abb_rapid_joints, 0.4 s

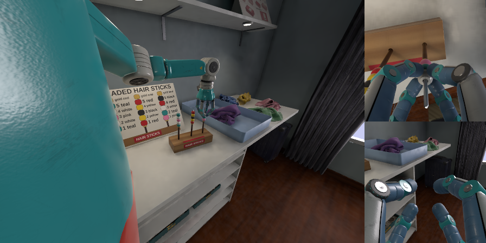R joints 3 29 -71 108 -87 -40 -123, 321 -28 146, 85 53 -1, 38 -61 -70, 30, tips 0 -22 123, 22 0 123, 0 21 123, -22 0 123. L joints 39 53 -28 66 -119 91 35, 510 489 158, 1 0 -100, 89 46 1, 12, tips 0 12 123, 12 0 123, 0 -14 123, -13 0 123. Torso joints 565. Base. Head 58 28. Camera 124 77 408, 47 75 -47, 85 -53 0
T_ROB_R: MoveAbsJ [3.2,28.6,-70.8,108.1,-87.4,-40.5,-123.3], vmax, fine, tool0;
T_ROB_R: g_MoveTo 29.5;
T_ROB_R: Set_thumb [0.0,-21.7,123.1];
T_ROB_R: Set_index [21.5,0.0,123.0];
T_ROB_R: Set_middle [0.0,21.2,123.2];
T_ROB_R: Set_ring [-21.5,0.0,123.0];
T_ROB_L: MoveAbsJ [39.2,52.9,-28.0,66.1,-118.9,90.9,34.5], vmax, fine, tool0;
T_ROB_L: g_MoveTo 12.0;
T_ROB_L: Set_thumb [0.0,11.9,122.9];
T_ROB_L: Set_index [12.0,0.0,123.4];
T_ROB_L: Set_middle [0.0,-13.6,123.1];
T_ROB_L: Set_ring [-13.4,0.0,122.6];
Set_torso [565.4];
Set_base [0.0,0.0,0.0];
Set_head [58.1,28.0];

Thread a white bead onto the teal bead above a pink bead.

T_ROB_R: g_MoveTo 29.4;
T_ROB_R: Set_thumb [0.0,-21.8,122.8];
T_ROB_R: Set_index [21.3,0.0,123.2];
T_ROB_R: Set_middle [0.0,21.5,123.3];
T_ROB_R: Set_ring [-21.3,0.0,123.2];
T_ROB_L: MoveAbsJ [39.4,52.9,-28.0,66.1,-118.8,91.0,34.5], vmax, fine, tool0;
T_ROB_L: g_MoveTo 14.3;
T_ROB_L: Set_thumb [0.0,13.7,122.8];
T_ROB_L: Set_index [13.7,0.0,123.4];
T_ROB_L: Set_middle [0.0,-15.2,123.0];
T_ROB_L: Set_ring [-15.2,0.0,122.6];
Set_base [0.1,0.0,0.0];
